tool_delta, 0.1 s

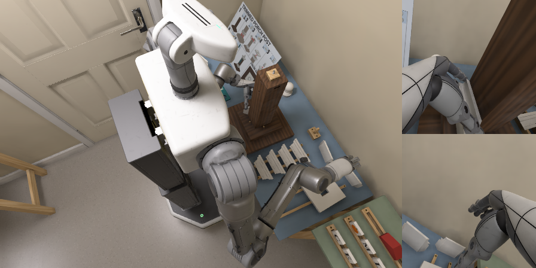R 486 1095 264, 34 93 15, 85 -37 37, 104, tips 9 -10 133, 25 112 135, 7 113 135, -11 113 131. L 192 1199 625, 30 59 -75, -91 -4 -40, 70, tips 9 8 134, 16 -109 135, 7 -48 68, -11 -47 60. Base. Camera 1997, -7 93 36, 100 8 0

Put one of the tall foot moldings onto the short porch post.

Rt500500500i500500500m500500500r500500500 L499500501500500500484t499485503i500514503m500500500r500501500 B500500500
